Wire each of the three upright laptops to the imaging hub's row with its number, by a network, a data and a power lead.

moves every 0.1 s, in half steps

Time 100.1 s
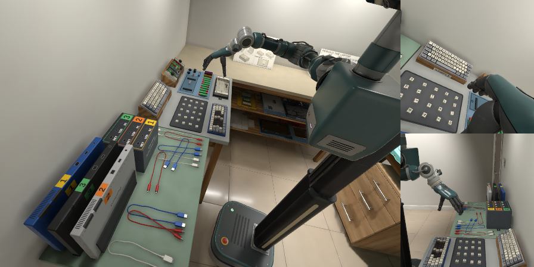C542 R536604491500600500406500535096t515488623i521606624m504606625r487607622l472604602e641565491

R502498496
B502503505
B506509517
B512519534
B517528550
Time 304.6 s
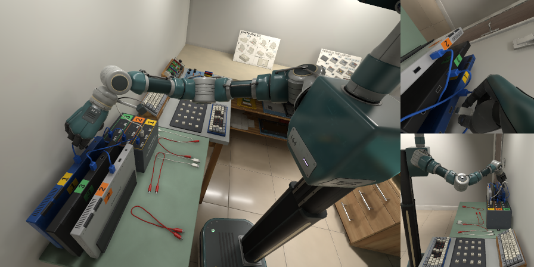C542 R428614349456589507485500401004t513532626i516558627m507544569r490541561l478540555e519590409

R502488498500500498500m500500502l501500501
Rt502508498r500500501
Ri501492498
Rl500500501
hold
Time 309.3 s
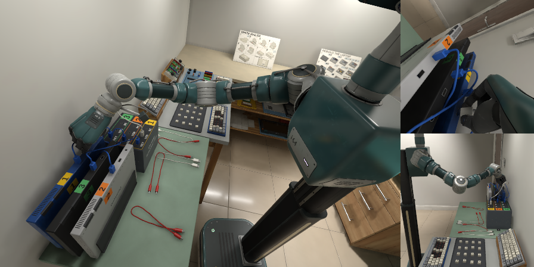C542 R429619349456589507475495403002t509534625i516557627m507545562r490542556l478541551e522594410

R504506498496524502500
R506506498498516500500
hold
hold
hold
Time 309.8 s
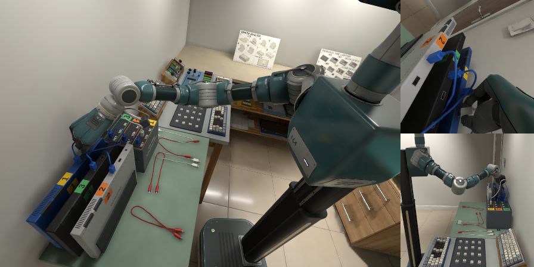C542 R429619349455589510466493406002t508534625i516557627m507545562r490542556l478541551e523596410

hold
hold
hold
R506488502500500498500t509515496i503483494r500501500
R510468503t509514497i503484495
R520448504496502496500i502485495
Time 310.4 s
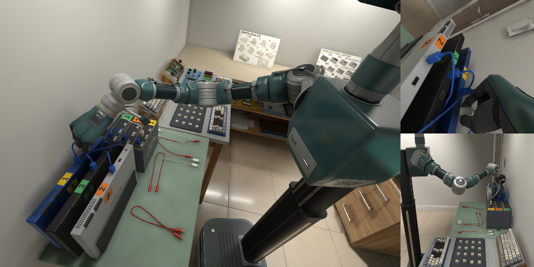C542 R430616349456589510466493406003t510533625i517557627m507545562r490543556l478541551e523595411

R537438507493504493500t505514496i501486495e500478526
R559438513491506485500t504514496
R578442520486508479500t503514496i502487496m500500501
R592460525482512475500
R600480526482514471500t503513496
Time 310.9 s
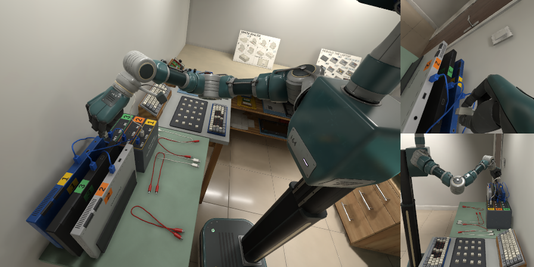C542 R446602354469595502459489410003t511533625i516557627m507545563r490543556l478541551e527592422

R602506526481514469500r500500501
R598526524481516467500
R592546523481516467500
R586558521481516467500
R578572518481514467500
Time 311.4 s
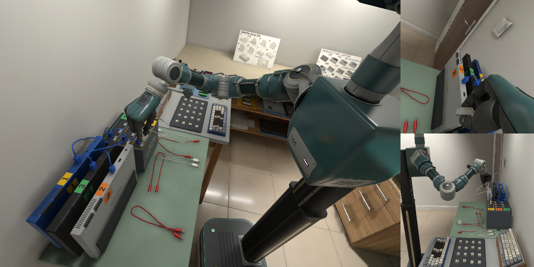C542 R471610360495599488443487419003t511533625i517557627m507545563r490543557l478541551e544597435

R572580516481514469500
R563590515481516469500
R557594515481516469500
R549600514481516469500t502513497m500500501
R545602514480516472500
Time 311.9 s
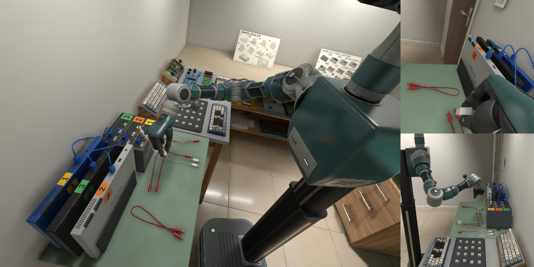C542 R488634364520593470429492430003t511533625i517557627m507545564r490543557l478541551e562604441

R541606513480516472500
R537606511480516472500
R531602508480516474500
R525594506480514478500
R520580502485512483500
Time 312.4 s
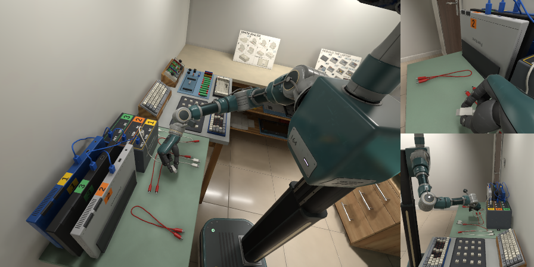C542 R497661366535578449419498441003t509533625i517557627m507545564r490543557l478541551e573612438

R516566499489508487500
R514550495493506493500
R511536493496504496500
R507520493
hold
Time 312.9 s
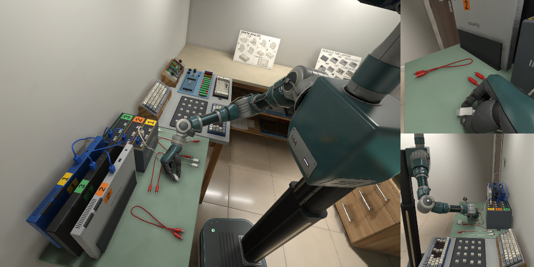C542 R500673365537572442416500446003t509533625i517557627m507545564r490543557l478541551e576618433

hold
hold
R504498498t502506498i500494498
Rt499500500i500499500
R502492502t500499500i500501500
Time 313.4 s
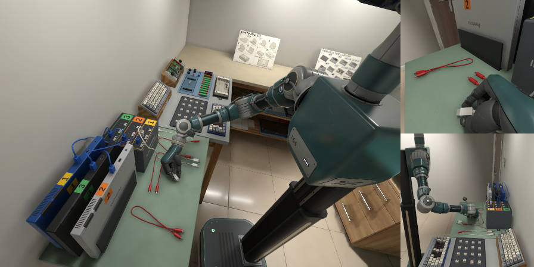C542 R500673365537572442416500446005t509532625i516558627m507545564r490543557l478541551e576618433

R498484506t500499500i500501500
R489468517t501498500i500502500
R484458523t501498500i500505500
R487468517t504495499i499512498m500499504r500499502l500499501
Rt506494499i498516497m500499507r500497504l500498505
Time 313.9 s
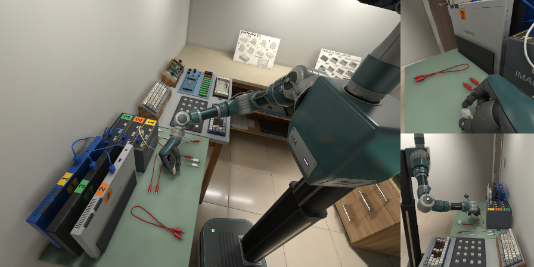C542 R498666369537572442416500446012t511527625i516562627m507544567r490542558l478541552e575615436

Rt505497499i499508497m500499507r500497504
Rt502501500i499502500m500499504r500500502
R502500500t501503500i500497501m499500502r500500502l501500502
R502500500m499500502r500500502
R502496500t501503500i500498500r500499505l501500503
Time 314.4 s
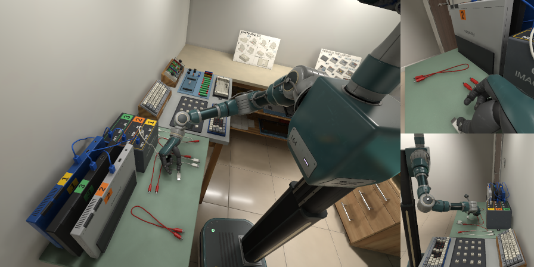C542 R498666369537572442416500446013t515527624i515567625m506543573r490540563l479539557e575615436

R503486510502508500500t501503499i500497499r500500503
R506476520504518502500t501507498i501493498m500500499r500501500l500501500
R514480519504526504500t500501500i500498500m500500501r500500501l500500501
R519490511504530504500t500503500i500496500m500500499r500500499l500500499e547472532
R521498508504532502500t500506499i500494499m500500497r500500497l500500497e544470528
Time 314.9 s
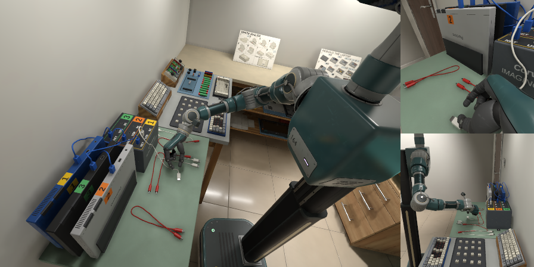C542 R499662373526575439408500460007t515531624i516563625m506543573r490540565l479539559e583609442

R521498508504532502500t499498501i499502501m500500501r500500501l500500501
R521498510502530502500i499505501l500500502
R519500509502528502500r500500502l500500502
R514514503502522500500r500500501
R510526495502514500500
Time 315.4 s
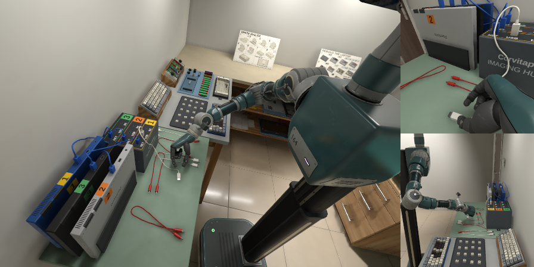C542 R503664375509576436401500486009t514530625i515564626m506543574r490540566l478539559e593604447

R505522494
hold
hold
hold
R503508488502506500500
R504518480502512500500
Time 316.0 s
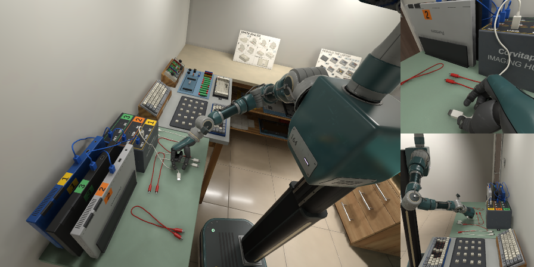C542 R503668374506577436400500491010t514529625i515565626m506543574r490540566l478539559e594606445

R506522475502512502500
R505520482502512502500
R503518488502508500500
R503518492502506500500
R502516496
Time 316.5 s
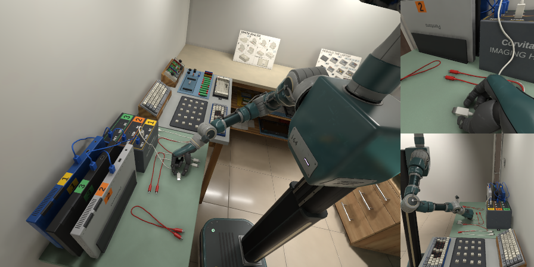C542 R504673370501578437400500499010t514529625i515565626m506543574r490540566l478539559e599613438

R502512496
R500506498
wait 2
R502502498
Rt499504500i500497500
Rt499506500i500495500
R502500498t499506500i500495500
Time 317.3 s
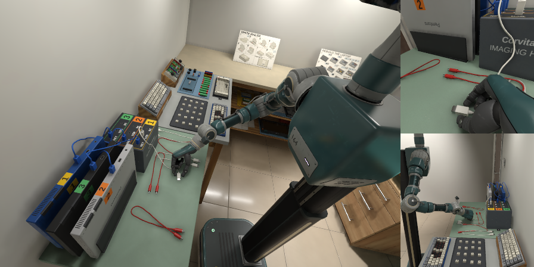C542 R504674371500578437400500499007t516531625i515562626m506543574r490540566l478539559e599614437

Rt499507499i501494500
R500500500t499503499i500498499
Rt499507498i501494498m500500499r500500499l501500499
Rt500511496i502490496m500500497r500500497l501500497
Rt499508498i501493498
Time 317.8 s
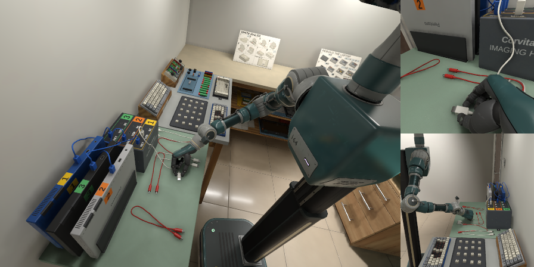C542 R504674371501578437400500499003t516534625i516560625m506543573r490540565l479539558e599614438

R500496498m500500497r500500497l500500497
R500482498502498502500t500508498i501492498m500500497r500500497
R496464498504496504500t500509497m500500497r500500497l500500498
R492448497510492503500t501509497i501491497m500500497r500500497l500501498
R485436493514488505500m500500497r500500497l501501498
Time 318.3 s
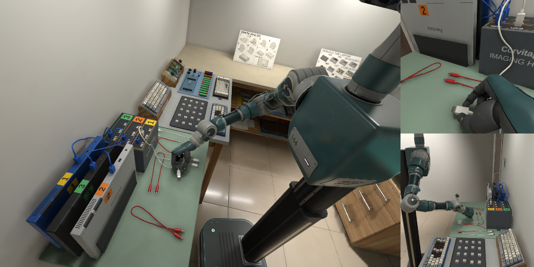C542 R503668371501580440400498496003t516534624i516560626m506544569r491540560l479540554e598612439

R477420488519484509500m500500497l500501498
R473410486523482512500m500500497r499501498l500501498
R469406484525478514500t501510497m500500497
R464408483527478514500t500509497r500501499l500501499
R462412481527478514500m500501498r500501499
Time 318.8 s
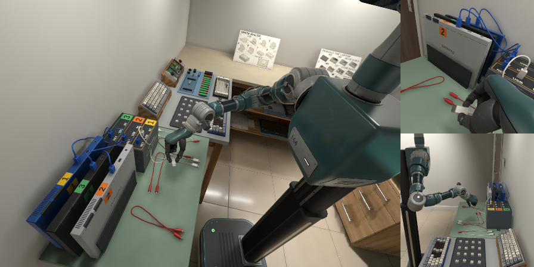C542 R495646369501591459403491478003t516534624i516560625m506544564r490541557l478541552e585609443

R462414481525478516500
R462416483523476516500
R461420483523476516500t501509498r500501499
R460422481525476516500
R458426479524478518500
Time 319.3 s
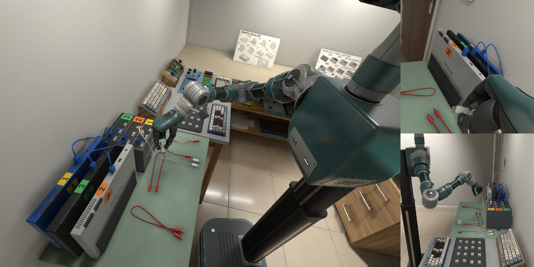C542 R484624365494598480412485455003t516534625i516559625m506545563r490542556l478542551e565604442

R458430481524478518500
R456434481524478520500
R456436481522478520500
R456440481522478520500
R454446482522478520500
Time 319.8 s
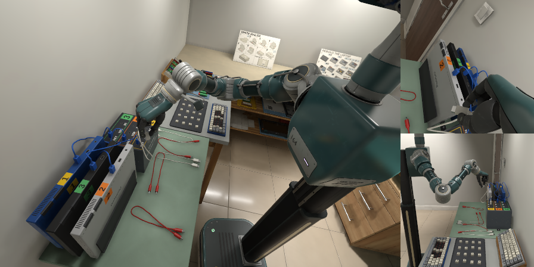C542 R471607362479598498426483435003t516534625i516559625m506545563r490542556l478542551e547599436

R454450482522476522500t500510497r500501500
R454456482520476522500
R454460482520478522500t501512496i502489496
R454466482520478522500t501514496i502487496
R454472480518478525500t501515495i502485495l500500499
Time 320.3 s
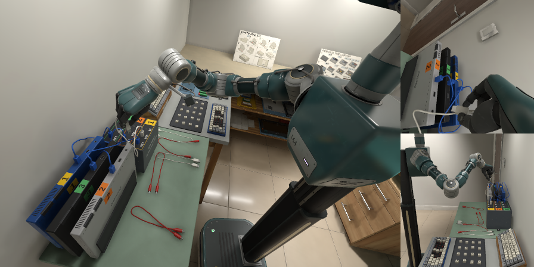C542 R458596358460591510444484418003t516534624i516559625m506545563r490543556l478542551e535593430

R452478482518478525500t501517494i503484494
R454484482518478525500t501518493i503481492
R454490482516478527500
R454496482516478527500i503482493
R454506482516478527500
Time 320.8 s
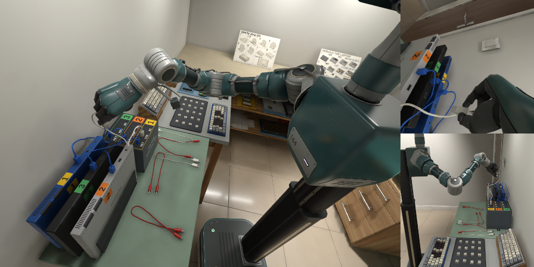C542 R444592354438577513465488407002t516535624i516559625m506545563r490543556l478542551e530591425

R454514482514480527500
R458524481514480527500
R461532483512482525500t501516495i502485495
R469542484510484521500t501510497i502491497r499500499
R479544488507488515500t500508498i501492498
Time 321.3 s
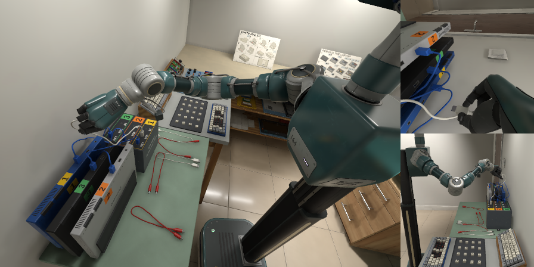C542 R432598350421560510484494401003t516535624i516559626m506545563r490543556l478542551e529593422

R491530493505494510500
Ri501491497
R504500498t501508498
hold
R502502498500500498500
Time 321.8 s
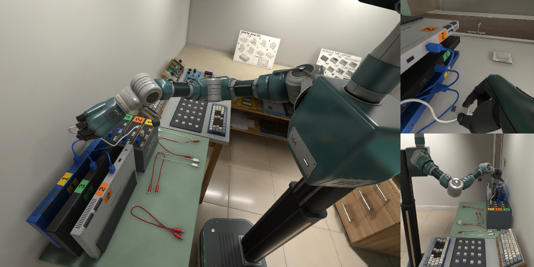C542 R430602349418557509487496401003t517534625i516559625m506545563r489543556l478542550e530595422

R500518498500498496500
R500534498500496494500
R500542500499496492500
R500538500499496492500
R502532498
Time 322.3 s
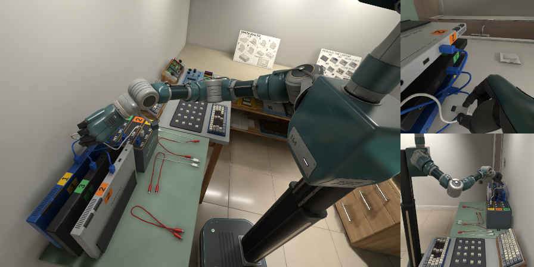C542 R430610349421561506489496401003t517534625i516559625m506545563r489543556l478542550e530596422

R502524498500498498500
R502518498
R502512498
R504506498
hold
